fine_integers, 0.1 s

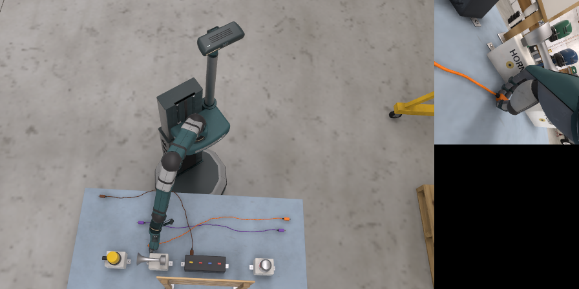R 427 -522 857, -13 -26 -96, 82 -57 4, 11, tips 15 30 124, 24 55 125, 6 58 125. Base. Camera 878 -536 3116, -31 27 -91, 56 83 5
42715,-52156,85729,26149,13603,-3587,1118,1523,3021,12408,2382,5484,12550,606,5795,12488,0,0,0

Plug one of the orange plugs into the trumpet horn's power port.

42565,-52171,85618,26176,13617,-3674,0,1689,4786,11863,2191,4386,12149,548,4996,12118,5,0,0
